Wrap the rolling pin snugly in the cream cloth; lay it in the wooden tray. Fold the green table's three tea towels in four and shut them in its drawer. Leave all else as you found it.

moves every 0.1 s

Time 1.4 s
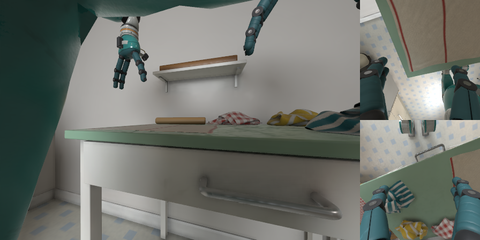C500 R550461299501600500417501556126t500425646i512574647m488574647e600425248 L456465352500600500582500443126t500575645i512426647m488426647e405424301 E535500

hold
R500498500 L500499500
R500495500e501503504 L500495500e498500503
R499490499e501503507 L500490499e496497505
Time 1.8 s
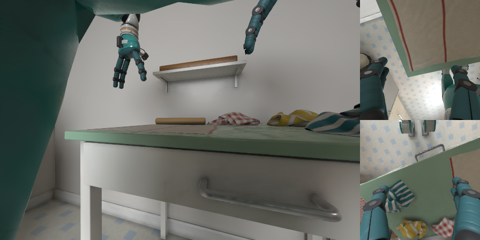C500 R550461299501600500417501556126t500425646i512574647m488574647e600427248 L456465352500600500582500443126t500575645i512426647m488426647e405425301 E535500

R499486499e500498506 L500486499e496492505
R500482500e499492504 L499482500e497488504
R500478500e497489504 L500478500e498485504
R500475500e496487504 L500474500e499483503
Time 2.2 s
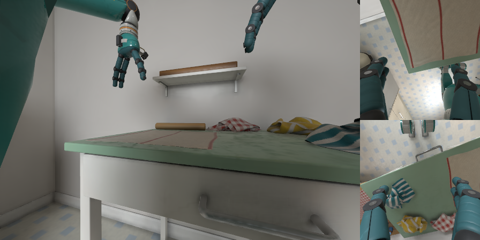C500 R550460298501600500417500556126t500425646i512574647m488574647e599432250 L456464352500600500582500443126t500575645i512426647m488426647e404428303 E535500

R500473500e495485503 L500473500501500500500e500481501
R500476500501500499500e496485502 L500476500e500481500
R500479500e497485501 L500479500e500481500
R500480500500500500500e497484500 L500480500e500481500
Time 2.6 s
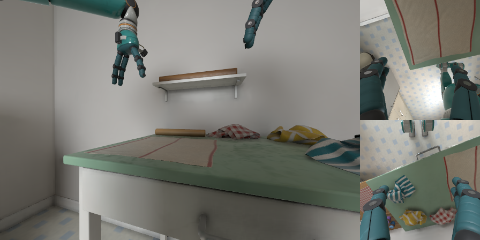C500 R549458298501600501417500556126t500425646i512574647m488574647e597434251 L456462351500600501582500443126t500575645i512426647m488426647e403429303 E535500

R500481500e498484500 L500480500e500481499
R500480499e497483500 L500480500e500480499
R500478500e497481499 L500478500500500499500e500478498
R500478500e497479498 L499479500e500478498
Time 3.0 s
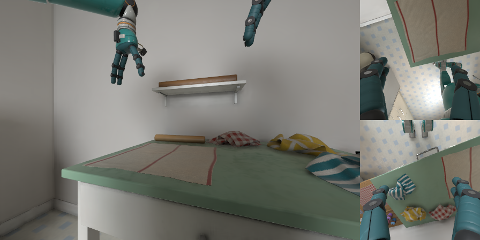C500 R549457297501600501417500556126t500425646i512574647m488574647e595435250 L455461351501600501582500443126t500575645i512426647m488426647e403429302 E535500

R500479499e497479497 L499478500e500477497
R499480499e497479497 L500479500e500477497
R499478500501500499500e496478497 L500478499e501475496
R500477500e496478496 L499478499e501474495
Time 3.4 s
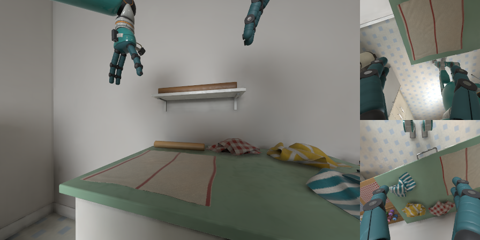C500 R548457296502600501417501556126t500425646i512574647m488574647e593436247 L454462349501600501582500443126t500575645i512426647m488426647e403428299 E535500

R500479499e497479496 L499479500501500500500e500474494
R500479499e496479495 L500479500e500473494
R500477500e495478495 L499477499e502471493
R500478500e494478495 L499477499e502470492
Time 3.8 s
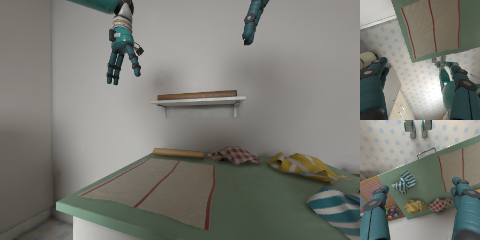C500 R547458295502600501417501556126t500425646i512574647m488574647e590437244 L453463348501600501582500443126t500575645i512426647m488426647e403426295 E535500

R499479499e494478494 L499478499e502469491
R499479499e493478493 L499478500e503467490
R500479500e491478492 L499478500e505466489
R501480500e489478490 L499479500e507466488
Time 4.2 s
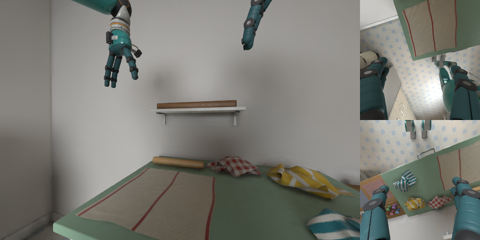C500 R546462293502600501417501556126t500425646i512574647m488574647e586440240 L452466347501600501582500443126t500575645i512426647m488426647e404425290 E535500

R501484501e488480489 L500483501e510467488
R501489502e487483489 L501489502e512471489
R502495502499500501500e489490492 L501495502500499500500e511482493
R502500503e494497497 L501499503499499501500e508492499
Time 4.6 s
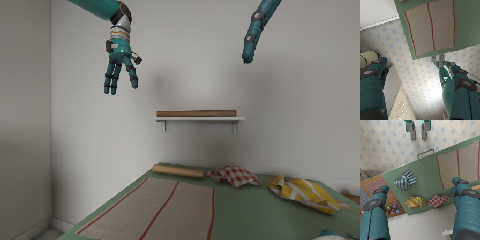C500 R546469293501600500417501556126t500425646i512574647m488574647e580444235 L453473347501600500582500443126t500575645i512426647m488426647e409424285 E535500

R502504503 L501503503
R501500501500500500500
R499497499
hold
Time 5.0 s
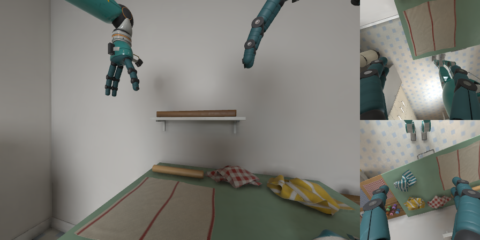C500 R547470294500600500417500556126t500425646i512574647m488574647e580445235 L453474347500600500582500443126t500575645i512426647m488426647e410424286 E535500

hold
E493506
E470527
E438556
